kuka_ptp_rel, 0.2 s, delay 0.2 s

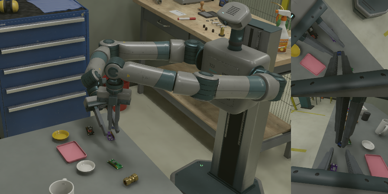R joints 90 41 -89 87 -51 44 -49, 727 -67 63, 19 83 -53, 98 -22 1, 42. L joints 105 -3 -93 46 103 -97 -87, 733 -47 99, 2 0 -100, -69 72 -1, 13. Torso joints 534. Camera 1608 1085 1029, -59 -64 -48, -75 66 5

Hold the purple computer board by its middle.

R: PTP_REL {A1 -0.54, A2 2.88, A3 -0.19, A4 3.12, A5 -0.54, A6 -2.62, A7 1.18}
L: PTP_REL {A1 -0.27, A2 -1.03, A3 0.68, A4 0.73, A5 -0.48, A6 0.06, A7 -16.24}
L: GRIP(6.6)
